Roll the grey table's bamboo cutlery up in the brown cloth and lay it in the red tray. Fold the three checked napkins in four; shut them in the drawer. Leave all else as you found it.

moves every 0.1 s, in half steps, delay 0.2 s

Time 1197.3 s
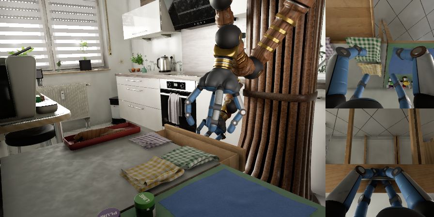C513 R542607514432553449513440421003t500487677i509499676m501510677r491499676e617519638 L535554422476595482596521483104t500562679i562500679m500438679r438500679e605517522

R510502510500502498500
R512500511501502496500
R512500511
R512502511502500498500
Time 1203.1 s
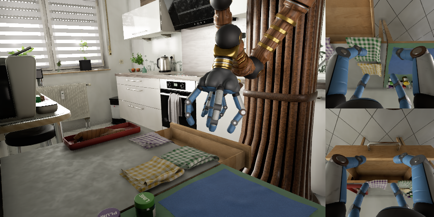C513 R546568519463588472492467406113t500434679i566500679m500566679r434500679e608521638 L535554422476595482596521483104t500562679i562500679m500438679r438500679e605517522

R455490472
R453492470
R454494468
R453496470
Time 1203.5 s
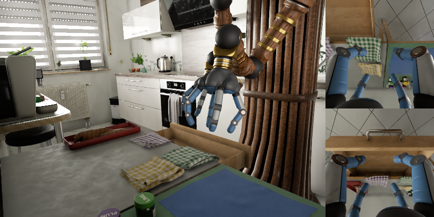C513 R537566513463588472492467406113t500434679i566500679m500566679r434500679e605525630 L535554422476595482596521483104t500562679i562500679m500438679r438500679e605517522

R455498470
R455500472500502502500
R457502472497502503500
R459504473497500505500
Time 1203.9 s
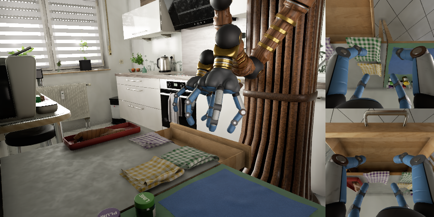C513 R526565505463588472492467406113t500434679i566500679m500566679r434500679e600530618 L535554422476595482596521483104t500562679i562500679m500438679r438500679e605517522

R459504473497500505500
R459506473495500503500
R459508473495500503500
R459510473497500505500
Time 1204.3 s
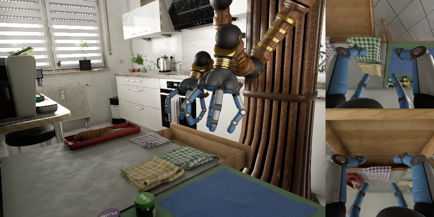C513 R517566498460587470493465407113t500434679i566500679m500566679r434500679e596533609 L535554422476595482596521483104t500562679i562500679m500438679r438500679e606517522

R459510473497500505500
R462510476
R470510479497500503500
R478510487
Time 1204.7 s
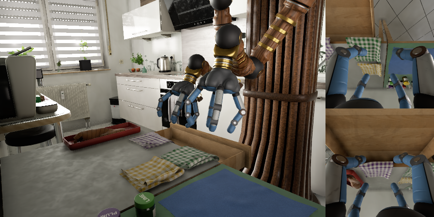C513 R506568491457585468494462408113t500434679i566500679m500566679r434500679e592534600 L535554422476595482596521483104t500562679i562500679m500438679r438500679e606517522

R486506491
R493504496
hold
hold
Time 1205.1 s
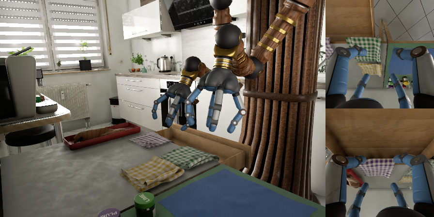C513 R502569488457584468494462408113t500434679i566500679m500566679r434500679e590535597 L535554422476595482596521483104t500562679i562500679m500438679r438500679e606517522

hold
L502500502e494504478
Le509516465
Le519522457
Le520522453
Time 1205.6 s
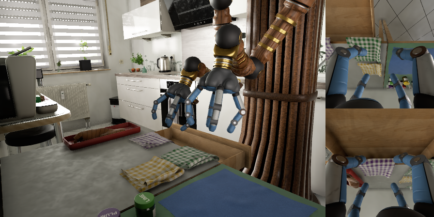C513 R502569488456584468494462408113t500434679i566500679m500566679r434500679e590535597 L535554422476595482596521483104t500562679i562500679m500438679r438500679e606517521

Le520522455
Le517518457
Le515514458
Le513512460
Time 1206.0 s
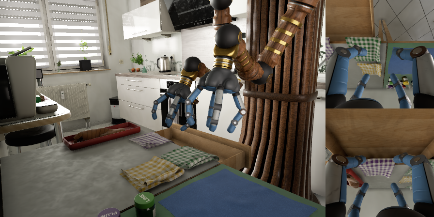C513 R502569488456584468494462408113t500434679i566500679m500566679r434500679e590535597 L535554422476595482596521483104t500562679i562500679m500438679r438500679e614523513

Le510510461
Le507508465
Le507506467
Le504504470
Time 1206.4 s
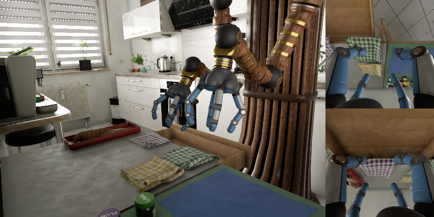C513 R502569488456584468494462408113t500434679i566500679m500566679r434500679e590535597 L535554422476595482596521483104t500562679i562500679m500438679r438500679e621528505

Rt500501500i499500500m500499500r502500500 L501502506500500502500e505504477
R501502504498500502500t500505499i493500499m500493499r507500499 L501506513497500503500
R501502504497500503500t500501500i499500500m500499500r501500500 L502510519497500505500
R502504502497500503500t500501500i499500500m500499500r500501500 L504514528496500507500e545512481
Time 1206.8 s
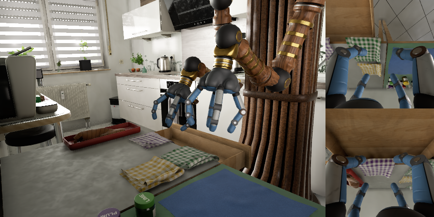C513 R502569488456584468494462408113t500434679i566500679m500566679r434500679e590535597 L535554422476595481596521483104t500562679i562500679m500438679r438500679e626530498

R502504502497500503500r498500500 L507518532494500511500
R502506502497500505500 L507524536491500512500
R502508502494498507500 L504528538491502512500
R502510502494498507500 L505528536491502512500
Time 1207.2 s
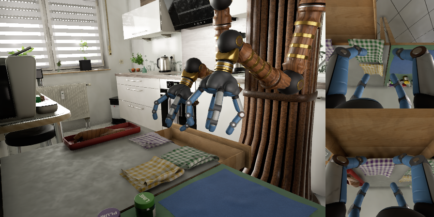C513 R502570488454582466495459409108t500436679i563500679m500563679r436500679e591534600 L536558428470592477595527483104t500562679i562500679m500438679r438500679e645534490

R501512504495500505500 L505528534491500514500
R501512504495500505500 L504528529491500514500
R500512502494500507500 L503528525491500514500
R502512502494500507500 L501528525491500514500
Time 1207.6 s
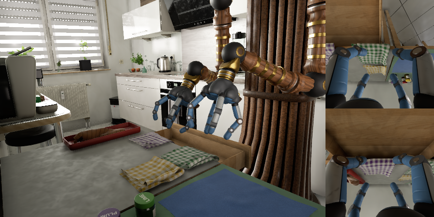C513 R502572488451578463498456410108t500436679i563500679m500563679r436500678e593534604 L536564435461587470592535480104t500562679i562500679m500438679r438500679e663534478

R501514504494500507500 L501530523491502514500
R499516504494500509500 L502532521489502514500
R500518502494500509500 L502532519489500514500e532490472
R500520502494500509500 L503534517489500514500
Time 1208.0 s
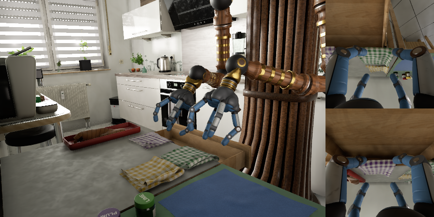C513 R502574488447575460500453412108t500436679i563500679m500563679r436500678e595533606 L536569439453581464588542478104t500562679i562500679m500438679r438500679e672533472

R500522502492500509500 L501534515491502514500
R500524502492500509500 L500536510491502514500
R498526502494500507500 L499536506492500510500
R498528502497500505500 L500534502494500507500
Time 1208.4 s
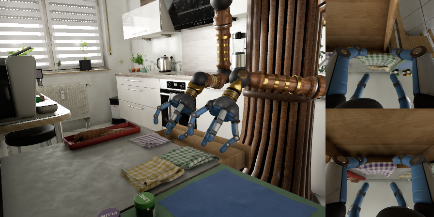C513 R502578487442569457503449414108t500436679i563500679m500563679r436500678e597532610 L536576442444572458583549474104t500562679i562500679m500438679r438500679e679530466

R498524502497500505500 L498530500497502505500
R498520502497500503500 L498524498497500505500
R500514502498500502500 L500516500497500503500
hold
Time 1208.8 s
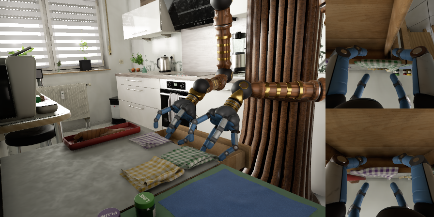C513 R501583487439565455506446416108t500436679i563500679m500563679r436500678e598532611 L535583441440566455579553471104t500562679i562500679m500438679r438500679e682530466

R500502502
hold
hold
L500502502
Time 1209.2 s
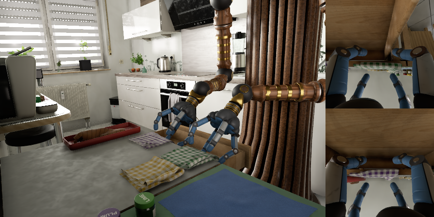C513 R501585487438564454506446416108t500436679i563500679m500563679r436500678e598532611 L535585441438564454579554470104t500562679i562500679m500438679r438500679e682530466

R498502500 L496502501
R495504497 L492502498
R491504496 L493502496
R491502496 L493502496
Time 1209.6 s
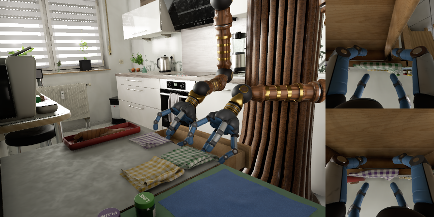C513 R500585486438564454506446416108t500436679i563500679m500563679r436500678e597532610 L534585441439564454579554471104t500562679i562500679m500438679r438500679e682530466

R493502496 L492502498
R493504496 L492502498
R493504496 L491502496
R493502496 L491502496
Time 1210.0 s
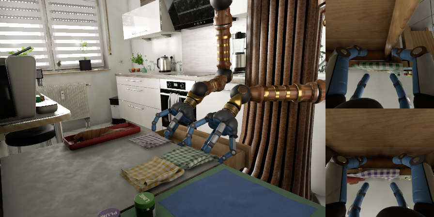C513 R498585485438564454506446416108t500436679i563500679m500563679r436500678e596533608 L532585439439564454579554470104t500562679i562500679m500438679r438500679e680531467

R491502496 L493502496
R491502496 L493500496e484504501
R493502496 L493500496
R493502496 L493500496
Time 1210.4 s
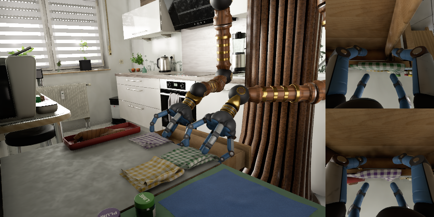C513 R496586483438564454506446416108t500436679i563500679m500563679r436500678e595533606 L530586438439564454579554470104t500562679i562500679m500438679r438500679e677531468

R493500494 L493500496
R493500494 L491502496
R491502496 L491502496
R490502498 L493502496
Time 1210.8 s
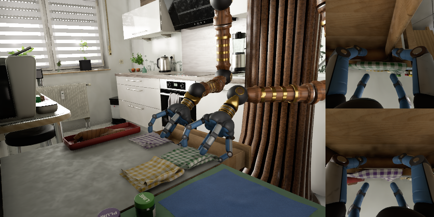C513 R494586481438564454506446416108t500436679i563500679m500563679r436500678e594534604 L528586436439564454579554470104t500562679i562500679m500438679r438500679e675532469

R493500496 L493500496
R493500496 L493500496
R491502496 L493500496
R491502496 L493500496
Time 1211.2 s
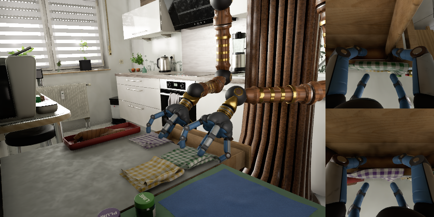C513 R493586480439564454506446416108t500436679i563500679m500563679r436500678e593534602 L526586435439564455579554470104t500562679i562500679m500438679r438500679e674532470

R491502496 L493500496
R493502496 L493502496
R493500496 L493502496
R493500496 L493500496
